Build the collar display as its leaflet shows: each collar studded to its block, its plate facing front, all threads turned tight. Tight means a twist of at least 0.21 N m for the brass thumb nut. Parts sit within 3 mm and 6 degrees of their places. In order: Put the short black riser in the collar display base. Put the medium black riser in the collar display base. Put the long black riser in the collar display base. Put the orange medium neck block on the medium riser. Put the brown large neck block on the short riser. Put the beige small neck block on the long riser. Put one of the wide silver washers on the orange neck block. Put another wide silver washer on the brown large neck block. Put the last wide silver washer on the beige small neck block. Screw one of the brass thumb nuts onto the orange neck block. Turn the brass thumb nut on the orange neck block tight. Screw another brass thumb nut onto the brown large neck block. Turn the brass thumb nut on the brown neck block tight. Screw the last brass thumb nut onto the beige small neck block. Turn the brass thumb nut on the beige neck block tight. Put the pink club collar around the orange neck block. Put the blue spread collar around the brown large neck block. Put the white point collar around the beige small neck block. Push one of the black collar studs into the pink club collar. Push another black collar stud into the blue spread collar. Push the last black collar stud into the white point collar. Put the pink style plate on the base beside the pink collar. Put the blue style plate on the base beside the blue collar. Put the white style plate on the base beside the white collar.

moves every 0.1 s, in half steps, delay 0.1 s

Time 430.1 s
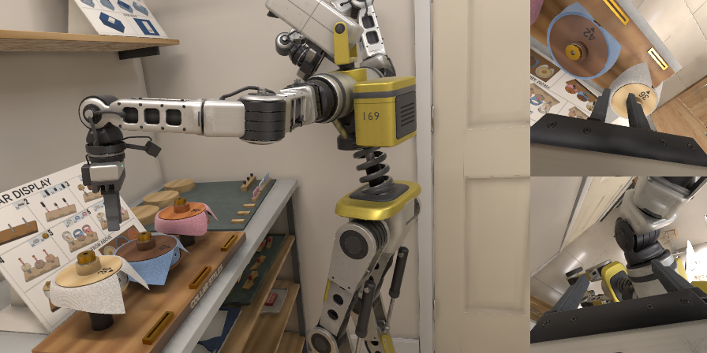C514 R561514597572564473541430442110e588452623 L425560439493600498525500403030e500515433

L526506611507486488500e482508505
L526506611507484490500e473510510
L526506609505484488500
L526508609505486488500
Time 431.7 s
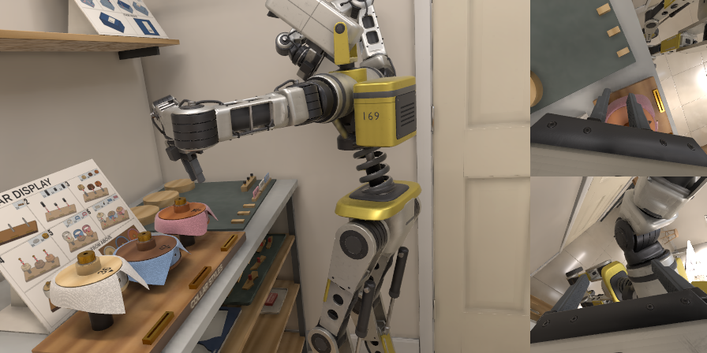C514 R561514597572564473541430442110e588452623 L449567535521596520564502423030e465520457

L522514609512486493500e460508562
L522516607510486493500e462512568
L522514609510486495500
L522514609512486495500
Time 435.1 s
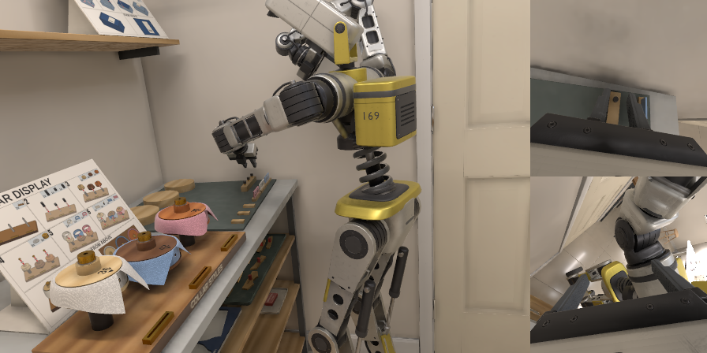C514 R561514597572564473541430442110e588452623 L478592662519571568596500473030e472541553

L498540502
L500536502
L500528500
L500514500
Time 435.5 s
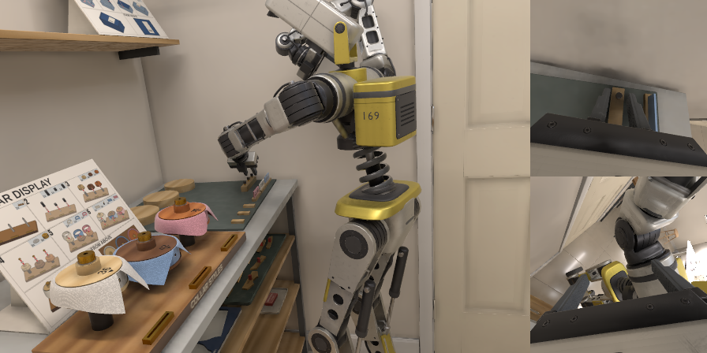C514 R561514597572564473541430442110e588452623 L478600662519571568596500473030e476546554

hold
hold
L500500500500500500470
hold
hold
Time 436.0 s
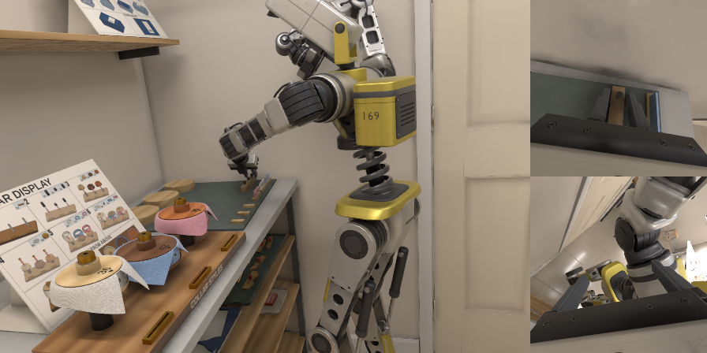C514 R561514597572564473541430442110e588452623 L478601662519571568596500473018e477547555

hold
L500496500
L500478500
L500456498500502500500
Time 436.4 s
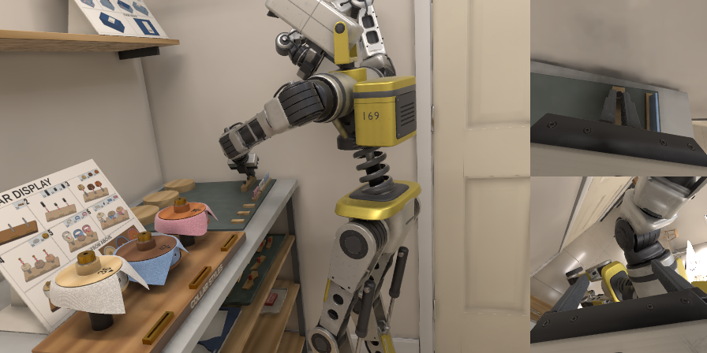C514 R561514597572564473541430442110e588452623 L478600662519571568596500473011e477547555

L505444486496510504500e469466486
L510444471493518510500e463458482
L514464461489524513500
L515484455487528515500
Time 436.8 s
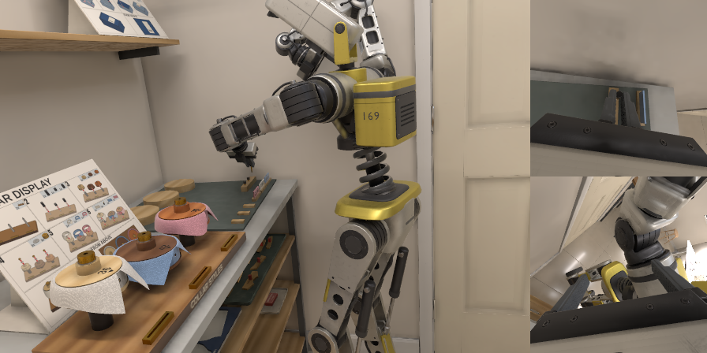C514 R561514597572564473541430442110e588452623 L479588658521574564593504464011e470540552

L517492451485530517500
L517494451485532517500
L517492453487532515500
L515494451487530515500
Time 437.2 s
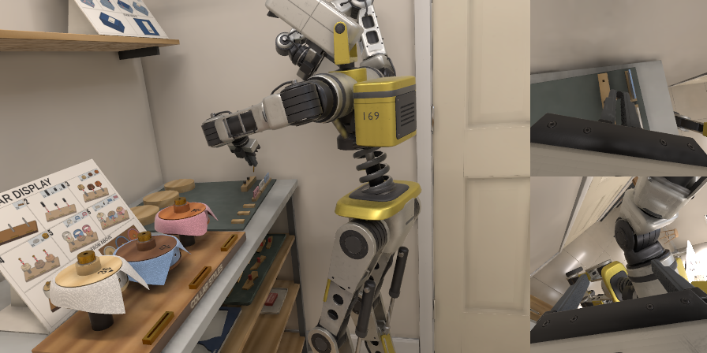C514 R561514597572564473541430442110e588452623 L483587647524583550581511443011e466535548

L515494451485530517500
L515494451485530517500
L515492451487530517500e490474495
L513492451487530517500e490472493
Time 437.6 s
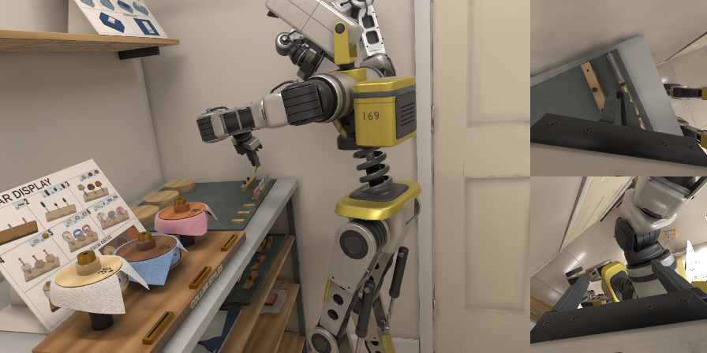C514 R561514597572564473541430442110e588452623 L486585636523590536564513425011e463531546

L513492451485530515500e492472492
L513492451485530515500e494476494
L513492453487530517500
L513492451487530517500
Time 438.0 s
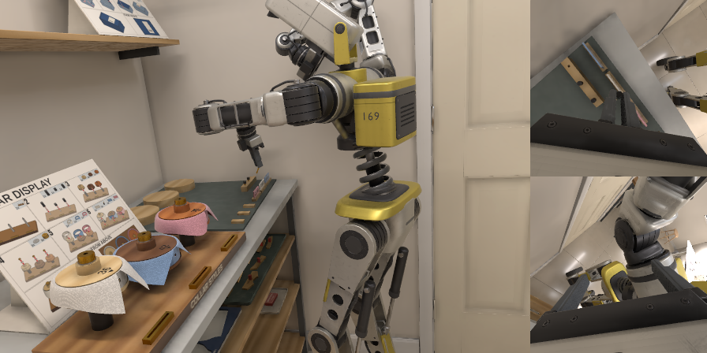C514 R561514597572564473541430442110e588452623 L489583626518596522544512411011e461526544

L513492451485530517500
L511490453485530517500
L511492453485530517500
L511492453487530515500
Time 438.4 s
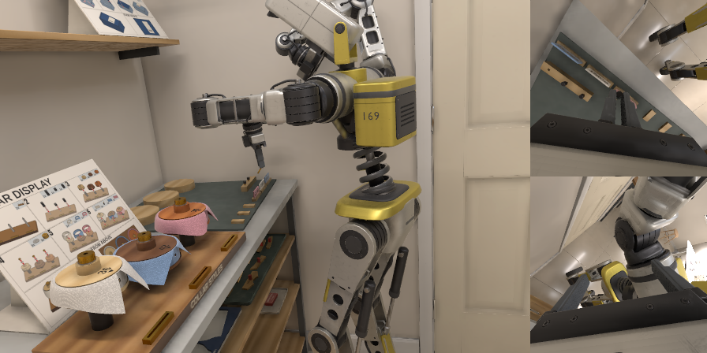C514 R561514597572564473541430442110e588452623 L491581615508599509521507402011e460521543

L510492461489526513500
L506494472491518511500
L503498484494510506500
hold
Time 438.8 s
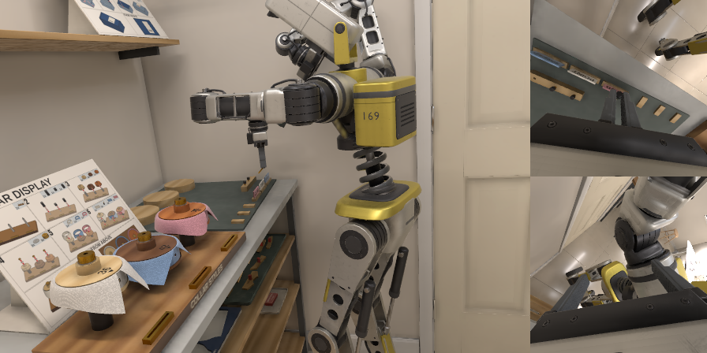C514 R561514597572564473541430442110e588452623 L493580607500600500503500400011e460517543

hold
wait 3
L502500500
L504500500
hold
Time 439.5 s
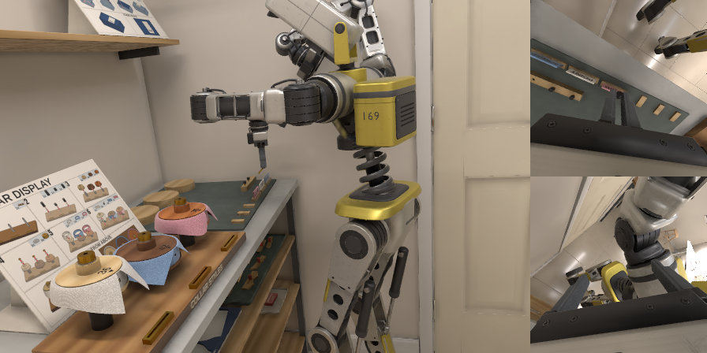C514 R561514597572564473541430442110e588452623 L493580607500600500503500400011e460517543

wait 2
B500500502
B500500509
B500500519
B500500529
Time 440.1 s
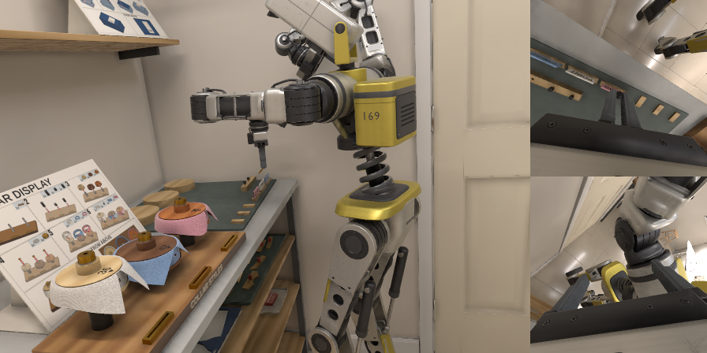C514 R561514597572564474542430442110e587452623 L493580606500600500504500400011e460517542

L498500500 B500500538
B500500546
B500500554
L500500498 B500500561
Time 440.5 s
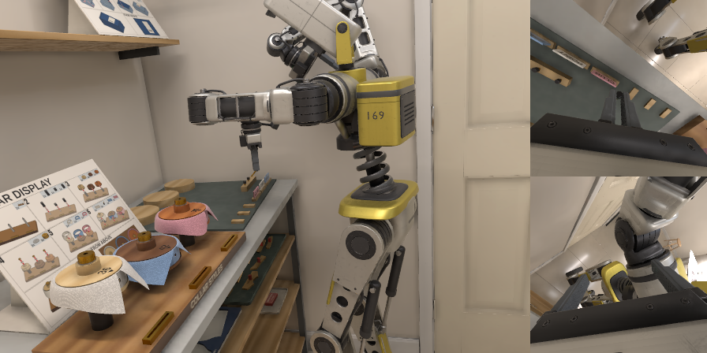C514 R554514596574564482548430447110e578452625 L485580597500600500515500401011e460517530

B500500567
B500500572
B500500576
R498500498 B500500578
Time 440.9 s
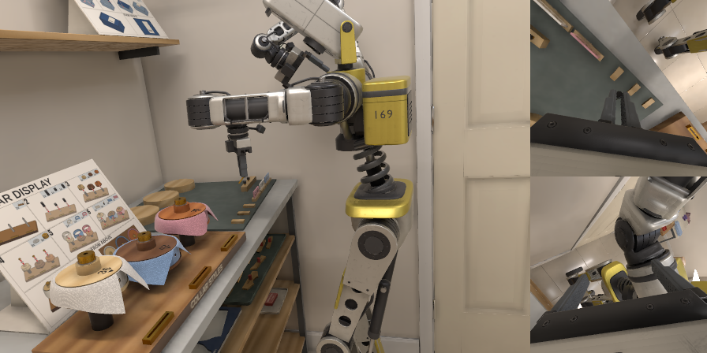C514 R543514592576564497558430458110e560452625 L475580579500600500535500406011e464517509

B500500579
R500500500 B500500579
B500500578
B500500576
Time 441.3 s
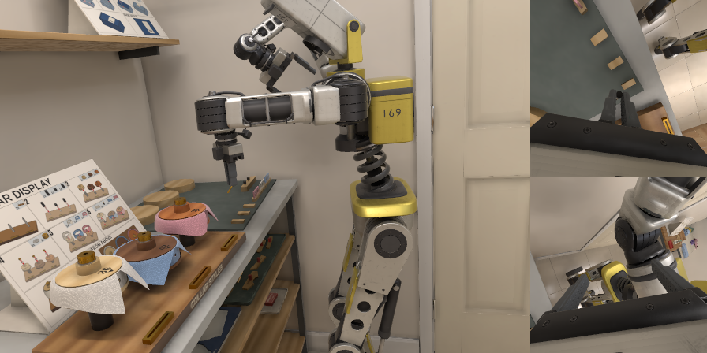C514 R531514584575564516566430473110e539452621 L468580556500600500556500417011e474517484

B500500572
B500500566
B500500560
B500500554
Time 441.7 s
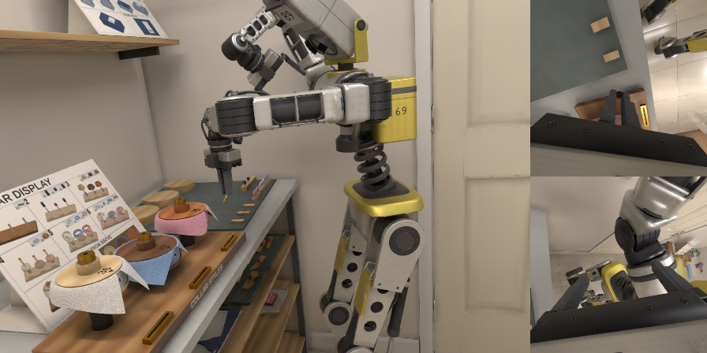C514 R522514575570564532570430488110e522452612 L467580533500600500573500432011e489517465

B500500547
B500500538
B500500528
R500500502 B500500518
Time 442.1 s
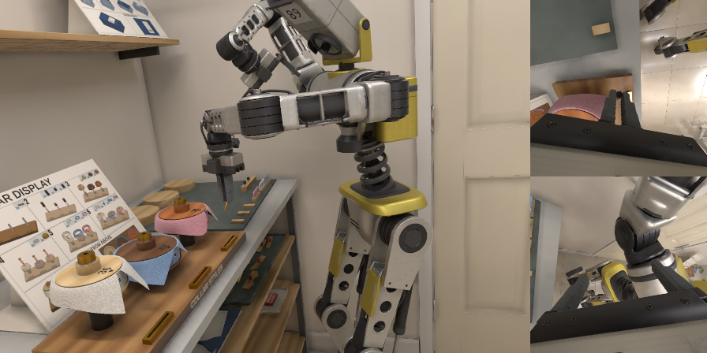C514 R517514568564564542571430499110e512452605 L469580519500600500582500443011e501517454

L498500502 B500500509
hold
hold
hold
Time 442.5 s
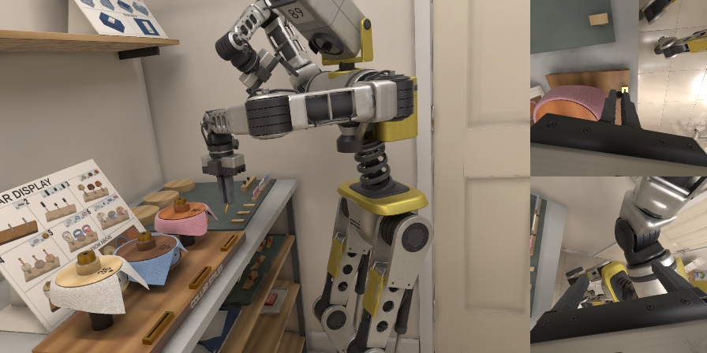C514 R516514566563564544571430501110e510452603 L470580515500600500584500446011e503517452

R502500500
hold
hold
L500496496498508504500
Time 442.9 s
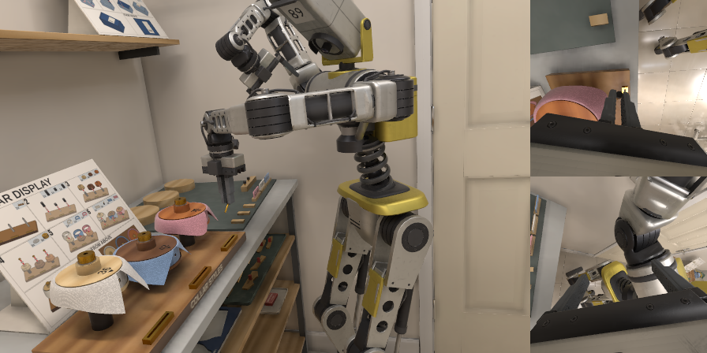C514 R516514566563564544571430501110e510452603 L469580516500600500584500446011e503517452

L498490492497516510500
L497490488495522514500
L497494484493526516500
L495494484491528519500
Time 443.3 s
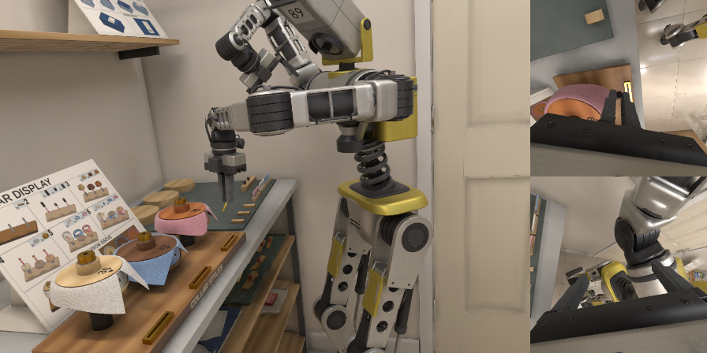C514 R516514566563564544571430501110e510452603 L469578514491600497576505435011e504516451

L495494484493528518500
L497494484493528518500
L497494486493530518500
L495492486491530519500
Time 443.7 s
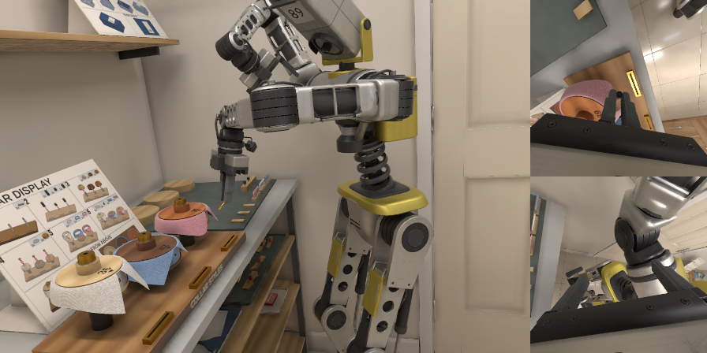C514 R516514566563564544571430501110e510452603 L468577510476597496559511420011e506513447

L495492486491528519500
L495494486493528518500e515486479
L497494486493530518500
L497492486493530518500
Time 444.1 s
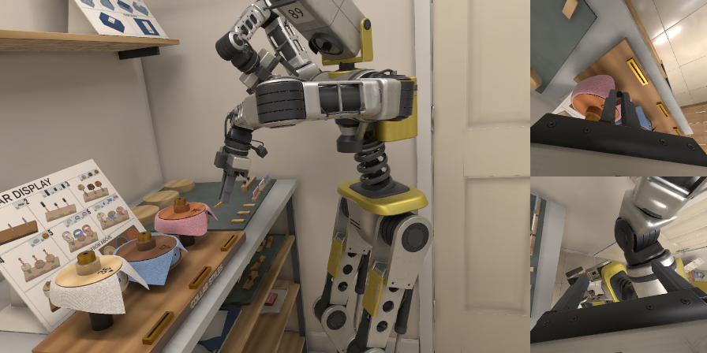C514 R516514566563564544571430501110e510452603 L467575507461592497538513408011e509511442

L497492488493528518500
L497492488493528518500
L497492488493528518500
L497492488493528518500
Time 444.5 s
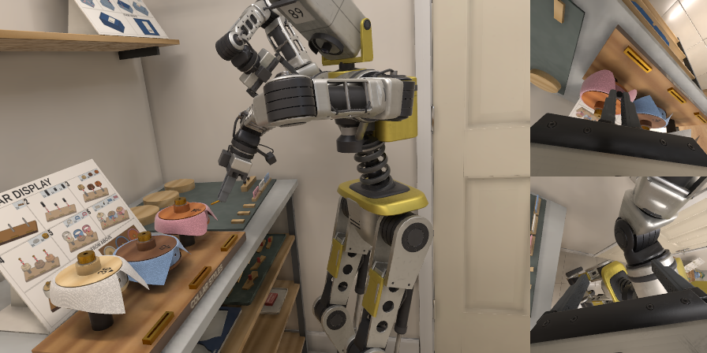C514 R516514566563564544571430501110e510452603 L466573504448586502515512402011e513510436

L497492488493530518500
L497492488491530519500e526494472
L497494488491528519500e525496477
L497496490493528518500e528502472
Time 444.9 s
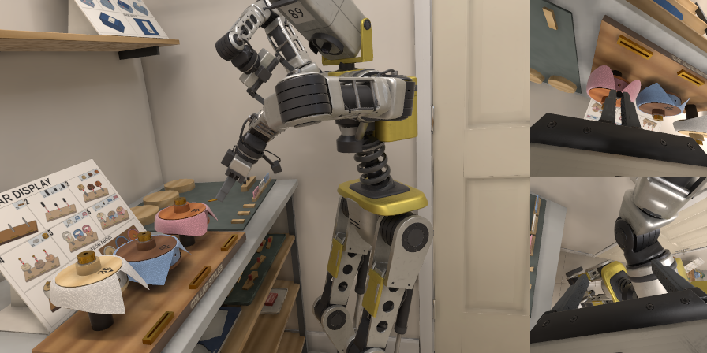C514 R516514566563564544571430501110e510452603 L466572502438578510491506401011e519509430

L499502490495528518500e532510470
L500518492497520512500
L500528496498510506500
L498520498
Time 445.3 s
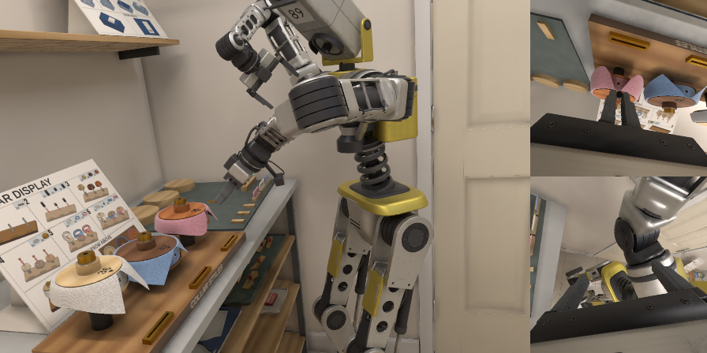C514 R516514566563564544571430501110e510452603 L466574500432571519473500404011e525512425

L500508500
hold
hold
hold
L500518500
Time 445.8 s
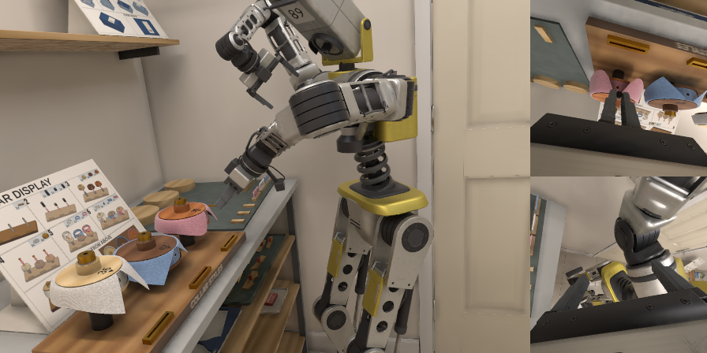C514 R516514566563564544571430501110e510452603 L466576500432571519473500404011e525514424

L500536500
L496538500
L490528501
L486514503
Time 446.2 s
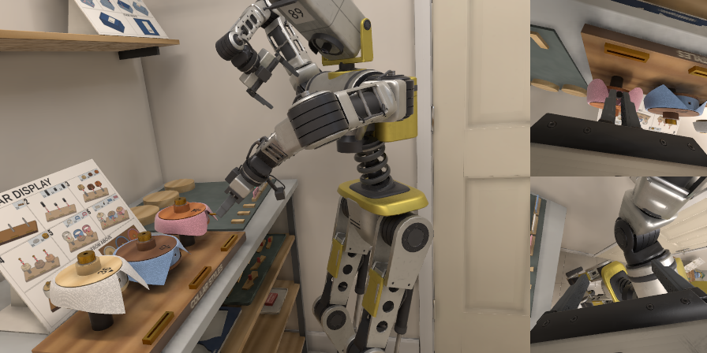C514 R516514566563564544571430501110e510452603 L465582500432571519473500404011e524518425

L482504505e487496511
L482500505
L484500505
L490500503
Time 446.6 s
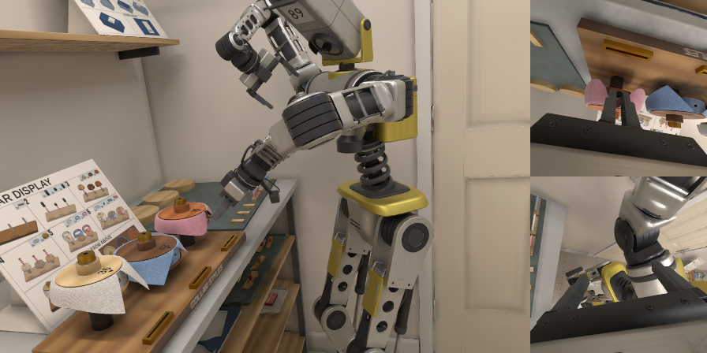C514 R516514566563564544571430501110e510452603 L461584501432571519473500404011e522519427

hold
hold
L498498500
L502498498
L506500498
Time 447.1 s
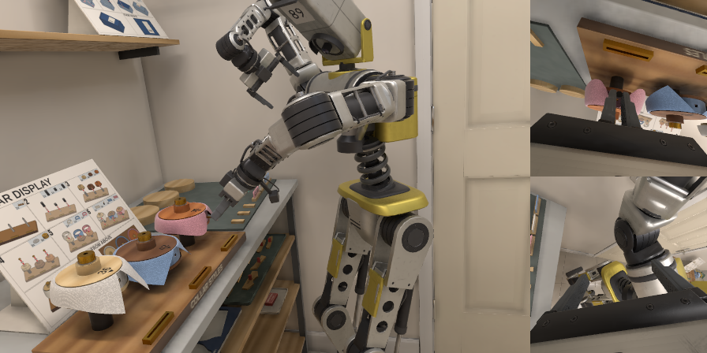C514 R516514566563564544571430501110e510452603 L461584501432571519473500404011e521518427

L510500497
hold
L502498500498500500500
L496498502
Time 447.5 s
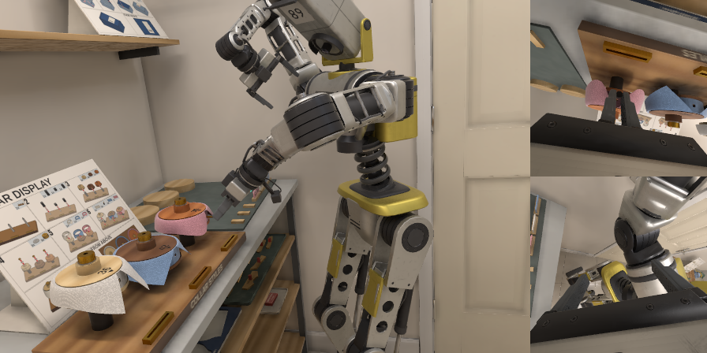C514 R516514566563564544571430501110e510452603 L463584501432571519473500404011e522519426

L492500502
L488500503
L490500503
hold
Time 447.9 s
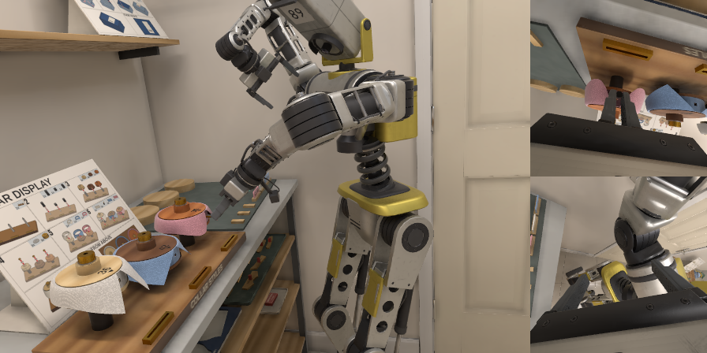C514 R516514566563564544571430501110e510452603 L461583501432571519473499404011e521519427

hold
hold
L498498500
L502498500
L506500498
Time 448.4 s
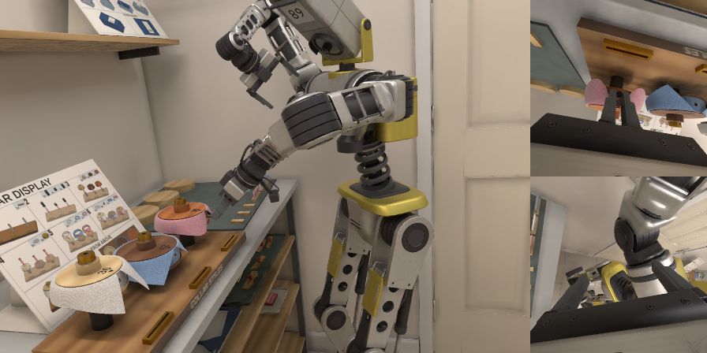C514 R516514566563564544571430501110e510452603 L461583501432571519473499404011e521519427

L510500497
hold
L502502502
L496502502
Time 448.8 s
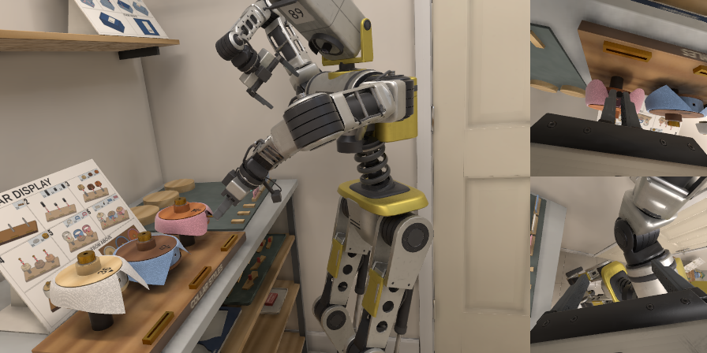C514 R516514566563564544571430501110e510452603 L463583501432571519473499404011e522519426

L490500503
L490500503
L490500503
hold
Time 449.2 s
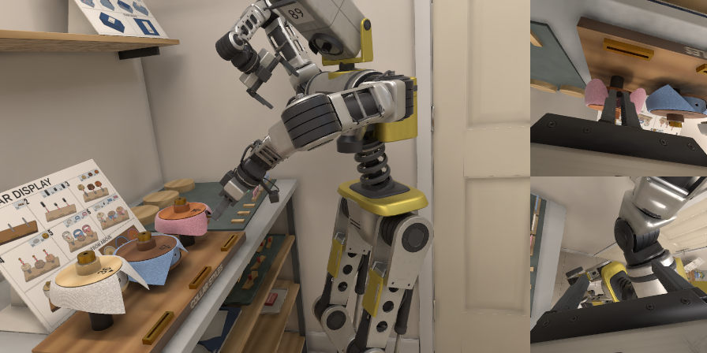C514 R516514566563564544571430501110e510452603 L461584501432571519473499404011e521519427

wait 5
L500500498
hold
hold
L494500500
L488500501e492492506
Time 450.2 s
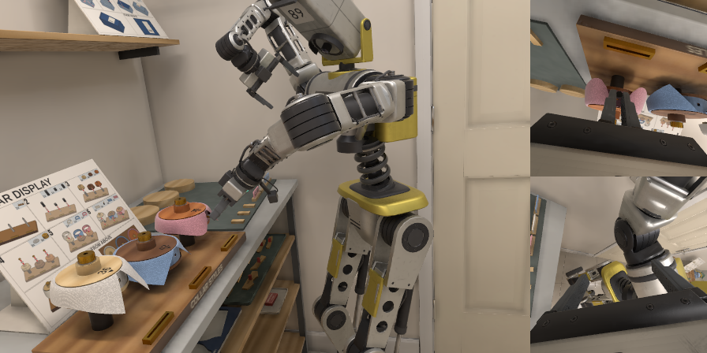C514 R516514566563564544571430501110e510452603 L461584502432571519472500404011e521519427

L486500501
L488500501
L492500500
L496500498500498500510
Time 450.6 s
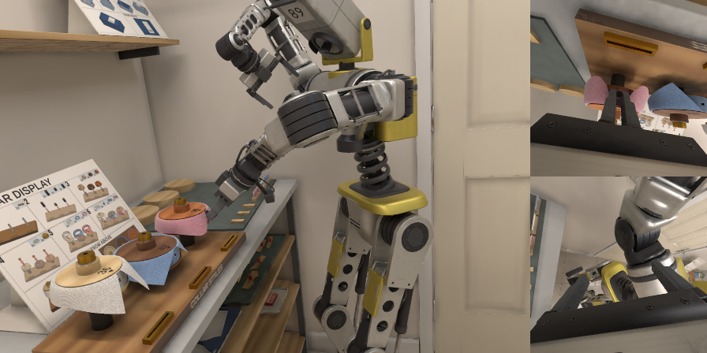C514 R516514566563565544571430501110e510452603 L458584502432571519472500404011e520518429

L496500498500500500509
hold
hold
L500502502
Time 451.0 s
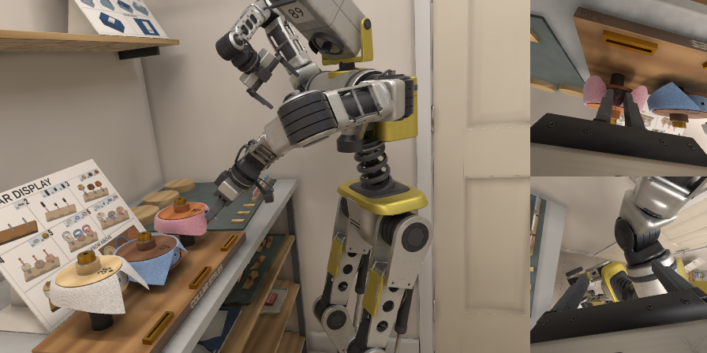C514 R516514566563564544571430501110e510452603 L458583502432571519472500404020e520518429

L510504499
L522508497
L526510494
L524508493
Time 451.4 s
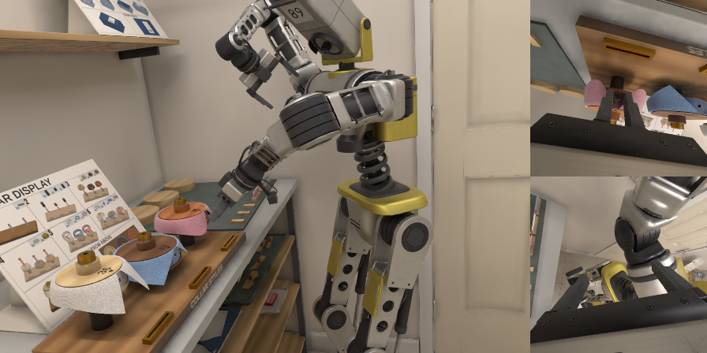C514 R516514566563564544571430501110e510452603 L461585501432571519472499404020e521519428

L514506497
hold
L502500500
L500500500500500500481
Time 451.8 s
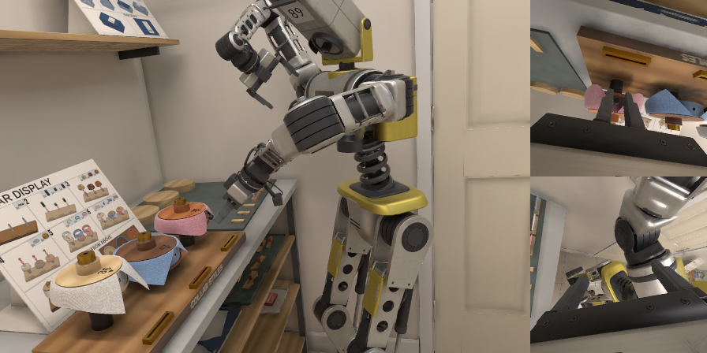C514 R516514566563564544571430501110e510452603 L463586501432571519472500404020e522520426

L500500500
L500500500
hold
L498500500
L490500503
